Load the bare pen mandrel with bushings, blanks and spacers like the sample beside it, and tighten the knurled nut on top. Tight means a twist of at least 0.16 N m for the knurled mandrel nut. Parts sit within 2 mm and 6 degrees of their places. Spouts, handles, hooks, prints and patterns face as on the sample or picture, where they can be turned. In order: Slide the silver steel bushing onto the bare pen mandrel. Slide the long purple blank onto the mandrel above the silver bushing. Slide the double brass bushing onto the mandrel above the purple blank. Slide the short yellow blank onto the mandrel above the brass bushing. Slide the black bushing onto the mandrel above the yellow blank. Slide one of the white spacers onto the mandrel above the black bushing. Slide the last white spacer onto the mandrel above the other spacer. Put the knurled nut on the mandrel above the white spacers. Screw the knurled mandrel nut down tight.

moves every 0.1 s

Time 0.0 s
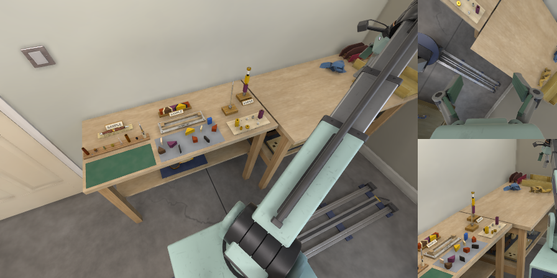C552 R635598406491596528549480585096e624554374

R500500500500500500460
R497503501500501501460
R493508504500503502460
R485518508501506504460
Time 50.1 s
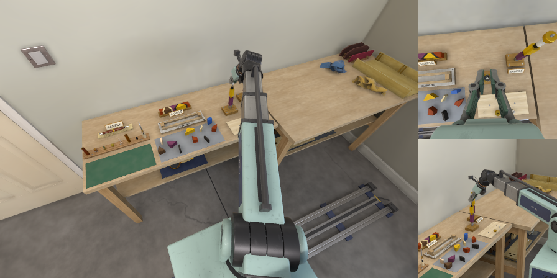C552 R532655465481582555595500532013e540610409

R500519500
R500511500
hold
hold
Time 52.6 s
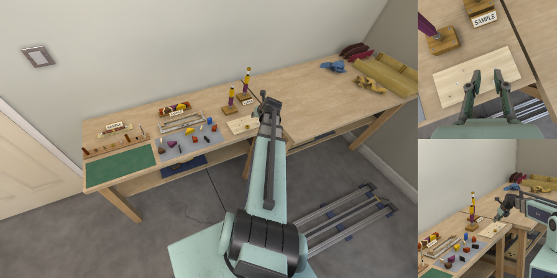C552 R567693437498582557600500504028e560641382

R518520490500505500500
R511511495
hold
hold
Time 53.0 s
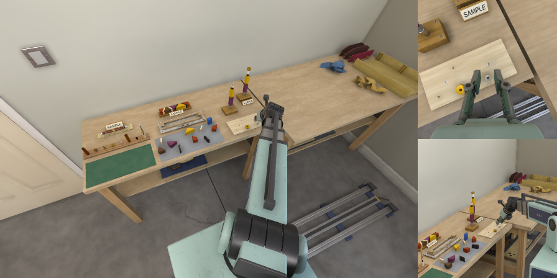C552 R570697436500582557600500501028e563645380

R500501500
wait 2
R500506500499500500500
R500512500
R500516500
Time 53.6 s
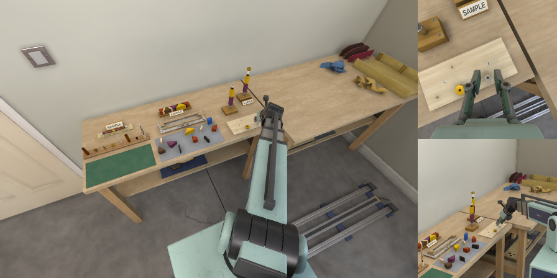C552 R570698435500582557600500501028e563647380

R500516500
hold
R500506500
hold
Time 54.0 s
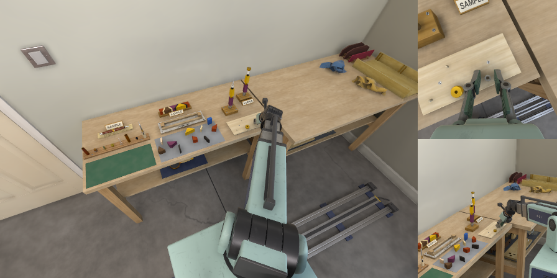C552 R570702435500583556600500501028e563650380

R500501500500500500480
hold
hold
hold
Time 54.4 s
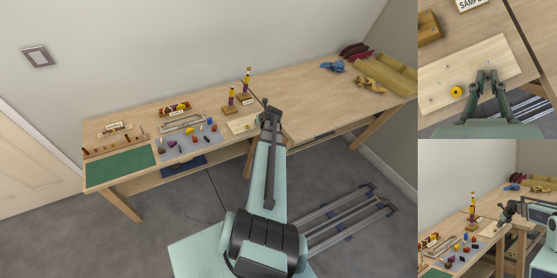C552 R570703435500583556600500501013e563650380

hold
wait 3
R500494500
R500487500
R496474503
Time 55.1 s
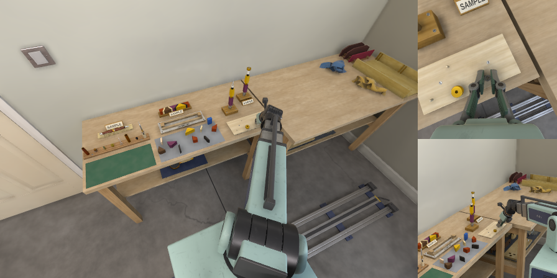C552 R570701435500583556600500501013e563649380

R491463507500499500500
R481454514500497500500
R474450519500495500500
R469448523500494500500
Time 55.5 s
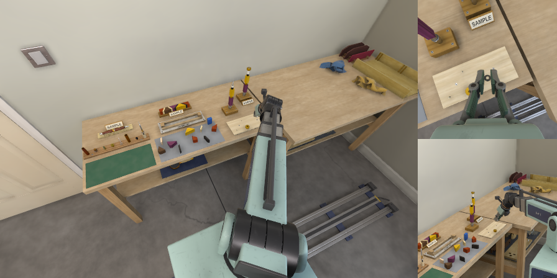C552 R566688439498583556600500503013e560638383

R467448525500494500500
R466447526501494500500
R466448526501494500500
R466447525501493500500
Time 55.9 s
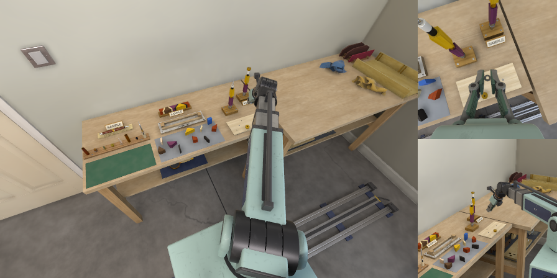C552 R555670447495583556599499510013e553623391

R466448525500493501500
R465448526500493501500
R464451527500494501500
R463460528500494500500
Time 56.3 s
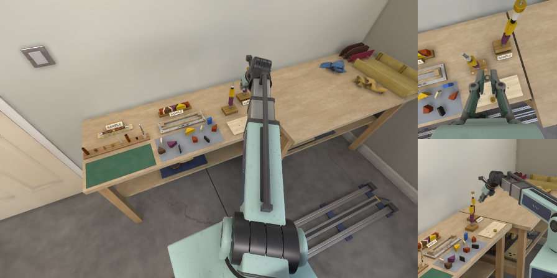C552 R543653456490583555598500518013e546609400

R463472527500494500500
R469485523
R478493517501497500500
R487498509
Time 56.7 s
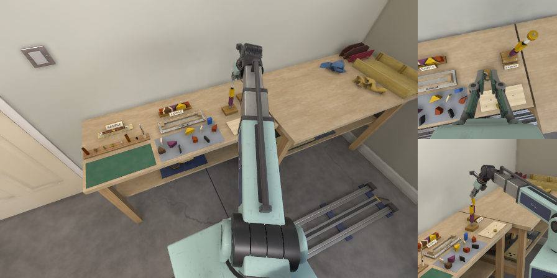C552 R533646464488583555597500523013e538603408

R494500504
hold
hold
hold
R501502500500500501500
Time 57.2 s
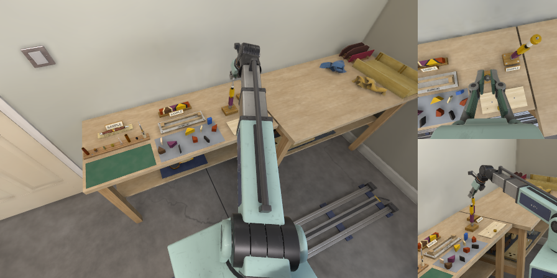C552 R531646465487582555597499523013e537603409

R501505500
R501507500
R501508500
R500509500
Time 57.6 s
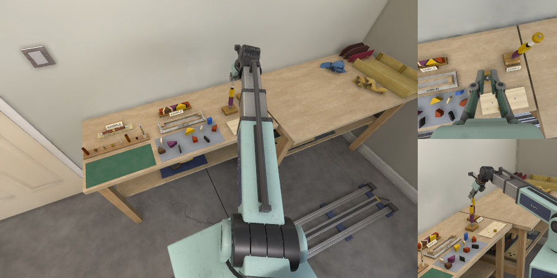C552 R532648465486582555597500523013e538605409

R500511500
R500515500
R500518500
R500517500
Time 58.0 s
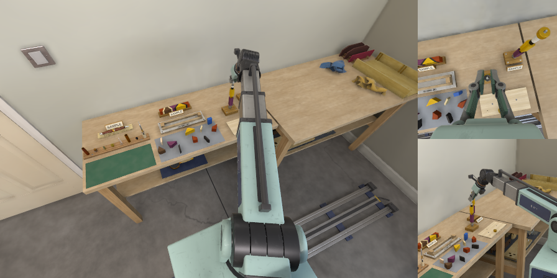C552 R532653465486582555597500523013e538608409

R500513500
R500508500
R500504500499500500500
hold
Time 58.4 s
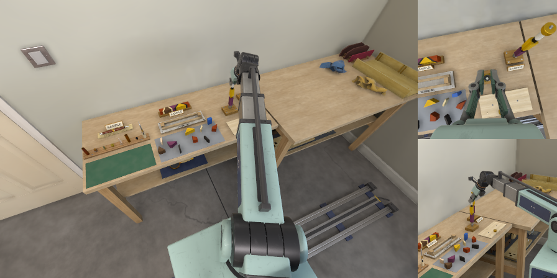C552 R532656465486582555597500523013e538611409

hold
hold
R500500500500500500525
hold
hold
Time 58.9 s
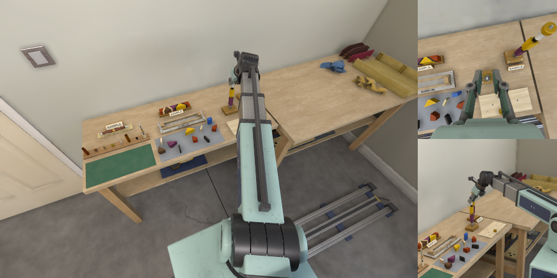C552 R532656465486583555597500523033e538611409

hold
R501500497500499500500
R503500491498497499500
R506501481496494499500
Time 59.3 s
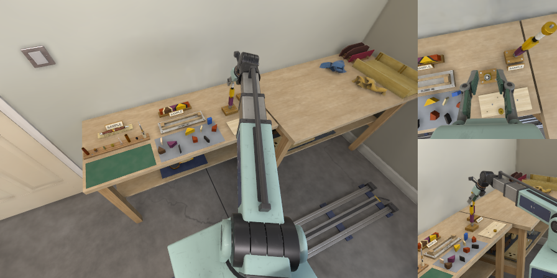C552 R532656464486583554597500524038e538611408

R509504470493490497500
R512512464490487496500
R515523465488484495500
R518532469487482494500
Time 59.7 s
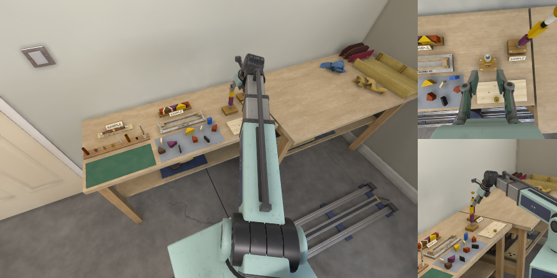C552 R535659454483588544593499537038e542611404

R519538473487481494500
R519540474487481493500
R519541474487481492500
R519541475487481491500
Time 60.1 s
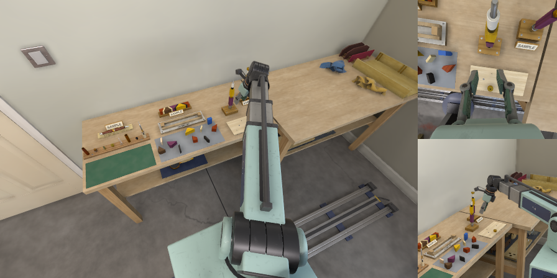C552 R542672445482595527583500556038e548619405

R519540475488481491500
R520540475489481490500
R520540475489481490500
R519539476490481489500
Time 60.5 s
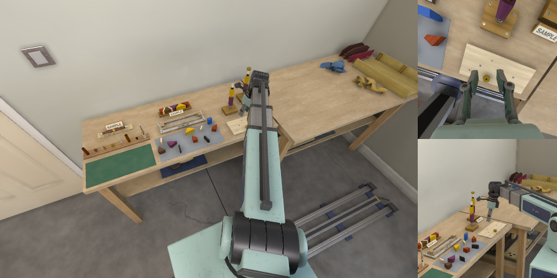C552 R548685437488599511569500573038e550628406

R518537477491482489500
R516531481493485490500
R512523485495489493500
R507514491497493495500
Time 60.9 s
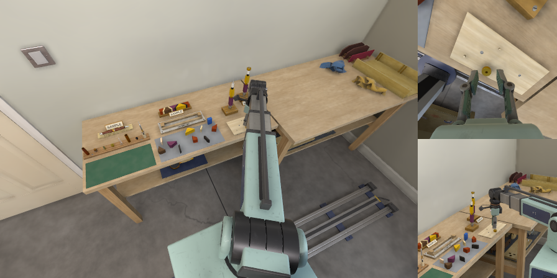C552 R553696430498600501554500584038e550637405

hold
hold
hold
hold
R500503500
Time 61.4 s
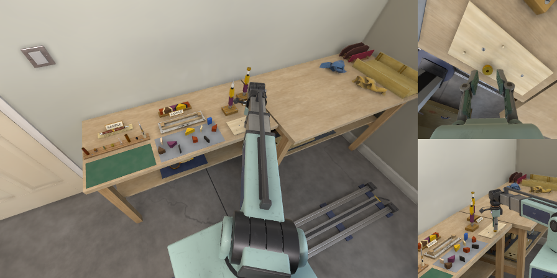C552 R554698429501600500552500586038e550638404

R500507501
R501512501500500501500
R501514501
R500513500
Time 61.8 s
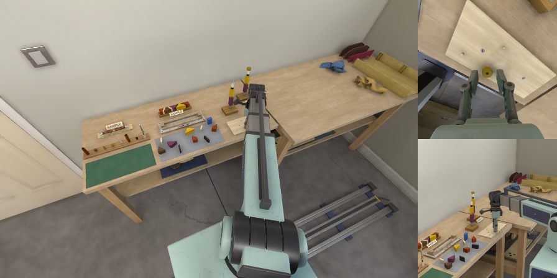C552 R554701429500600500552500586038e550641405

R500511500
hold
R500503500
hold
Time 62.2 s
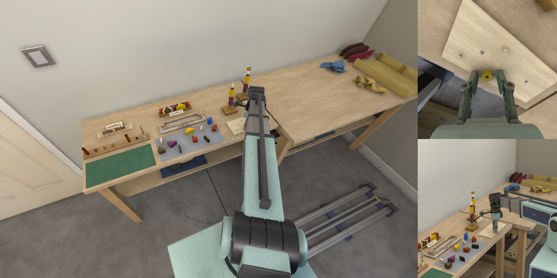C552 R554704429500600500552500586038e550643405

R500500500500500500477
hold
hold
hold
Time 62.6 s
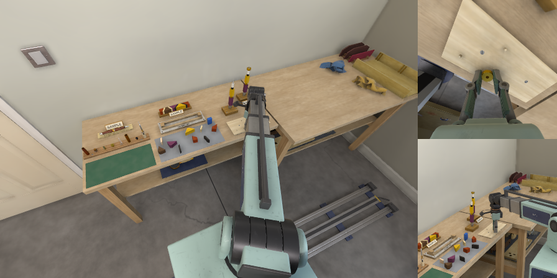C552 R554704429500600500552500586023e550643405

hold
hold
R500494500500500500490
R499486501500499500500
R498475503500495500500
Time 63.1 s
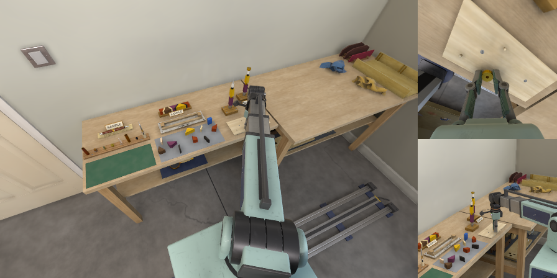C552 R554702429500600500552500586023e550642405

R497469505500489500500
R495470508500483500500
R494473510500479500500
R493478511500477500500
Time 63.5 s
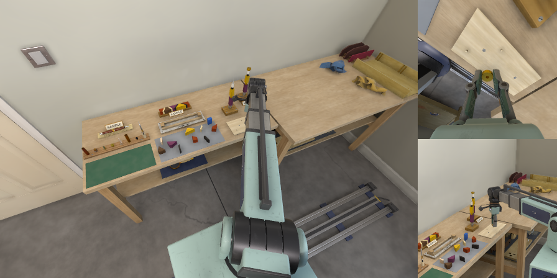C552 R553693431500600500537500593023e549634407

R492479512500476500500
R492480512500475500500
R492479512500475500500
R493479512500475500500
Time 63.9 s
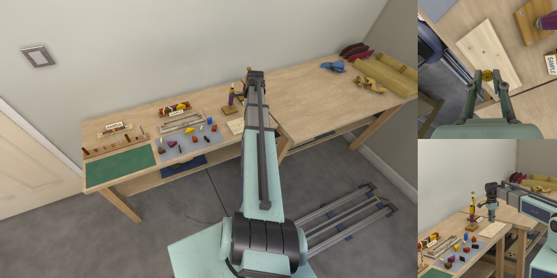C552 R550686435500600500510500599023e547628410

R493480512500475500500
R493480512500475500500
R492479512500475500500
R492479511500475500500
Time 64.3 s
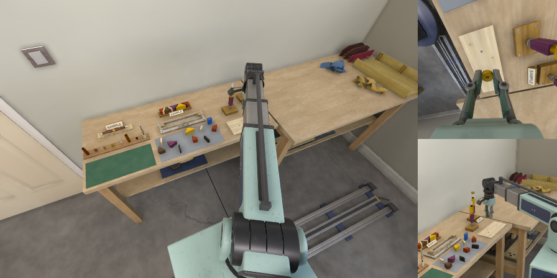C552 R548679439500600500482500598023e545622414

R492480512500475500500
R492480512500475500500
R493480512500475500500
R493479512500476500500
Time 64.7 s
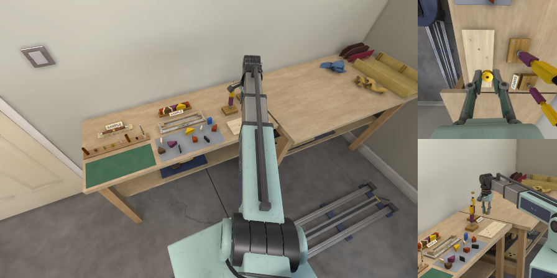C552 R545672443500600500455500589023e543616418

R493479511500476500500
R493479512500476501500
R492480512500475501500
R492480512500475500500
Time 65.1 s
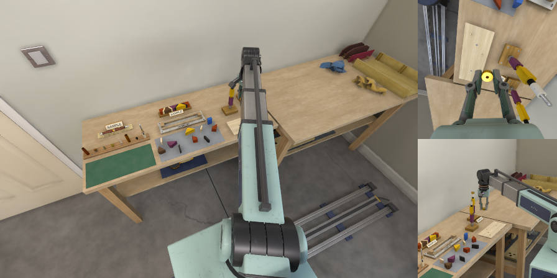C552 R543665447500600500432500573023e541610422

R492480512500475500500
R492480512500475500500
R493479512500475500500
R493479512500475500500
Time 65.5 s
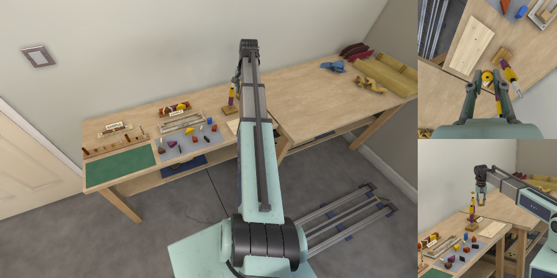C552 R540659451500600500414500551023e539605426

R493479511500475500500
R493480512500476500500
R492480512500476500500
R492480512500476500500
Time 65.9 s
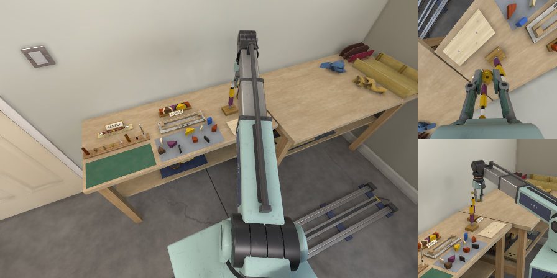C552 R538652455500600500403500525023e537599430

R491482513500475500500
R490487515500475500500
R489492517500475500500
R489497519500476500500
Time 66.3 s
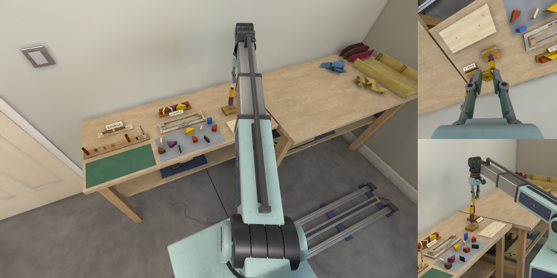C552 R535647459500600500400500496023e534594435

R489500518500479500500
R491501515500483500500
R493501510500488500500
R496501506
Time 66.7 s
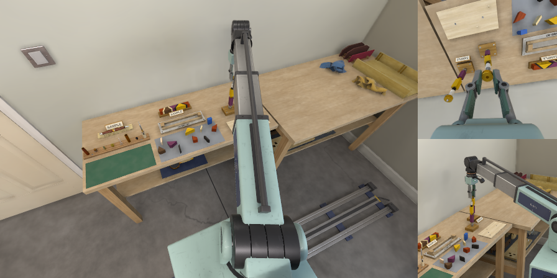C552 R532647465500600500403500475023e531594440

hold
hold
hold
hold
R500502500
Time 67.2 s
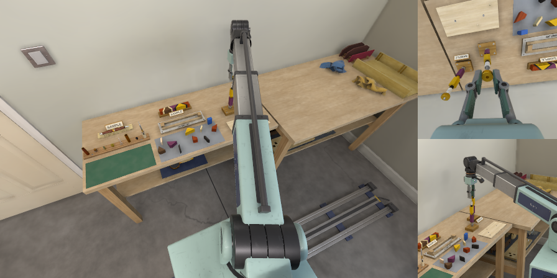C552 R532647465500600500404500473023e531594441

R500504499501500500500
R500507499
R500508499
R500510500
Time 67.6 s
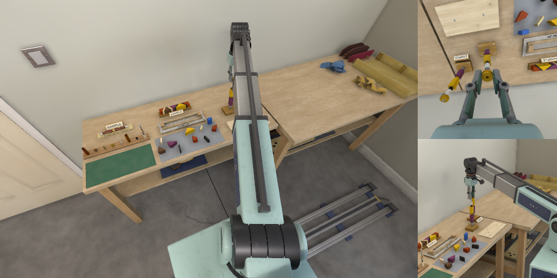C552 R532649465500600501404500473023e531596440

R500511500
R500510500
R500508500
hold
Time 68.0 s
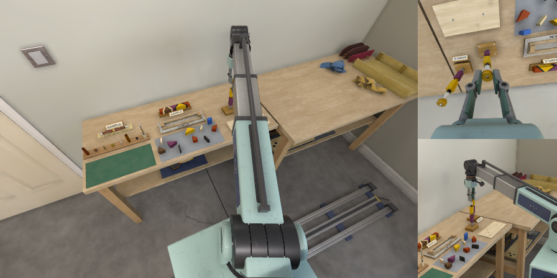C552 R532653465500600500404500473023e531599440

hold
R500501500
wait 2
R500501500500522500500
R500501500500544501500
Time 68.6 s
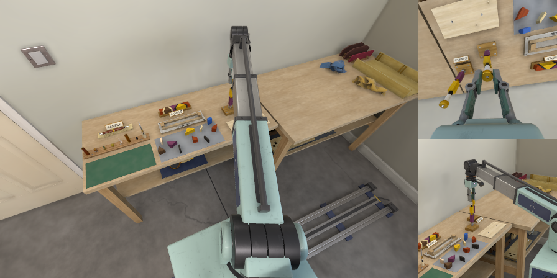C552 R532653465500600500401500484023e531599440

R500501500500562501500
R500501500500569501500
R500501500500571500500
R500501500500572501500
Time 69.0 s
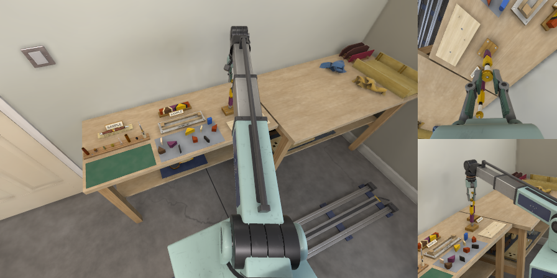C552 R532653465500600500417500556023e531599440

R500501500500571501500
R500501500500571501500
R500501500500571501500
R500501500500571500500
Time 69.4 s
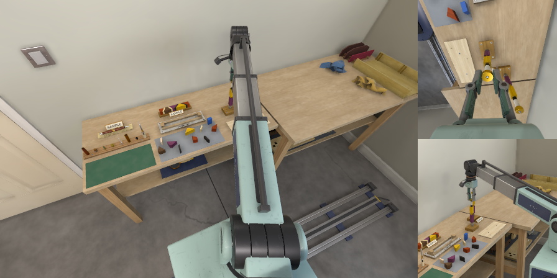C552 R532653465500600500483500599023e531599440

R500501500500571500500
R500501500500572500500
R500501500500572500500
R500501500500571500500
